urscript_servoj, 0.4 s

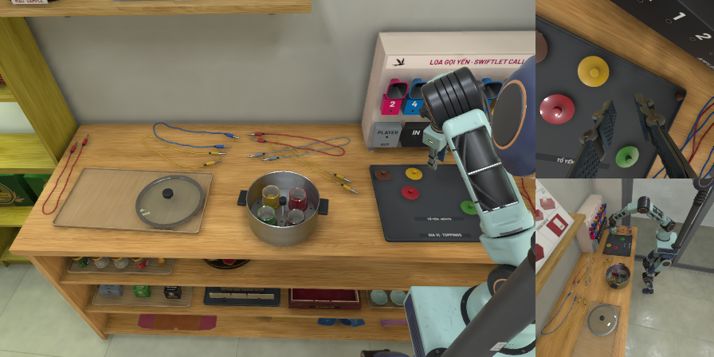R joints -32 50 -43 97 30 36 -62, 604 -56 106, 18 -24 -95, 63 -72 30, 30. Torso joints 403. Base. Camera -319 443 1006, 68 4 -73, 3 -100 -3
servoj([-0.5547, 0.8668, -0.7592, 1.6851, 0.5274, 0.6277, -1.0744])
rq_move(200)
set_torso([0.403])
set_base([0.000, 0.000, 0.0000])

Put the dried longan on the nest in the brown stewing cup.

servoj([-0.3650, 0.9592, -0.7453, 1.5593, 0.5531, 0.6060, -1.0867])
set_base([0.000, 0.000, 0.0001])
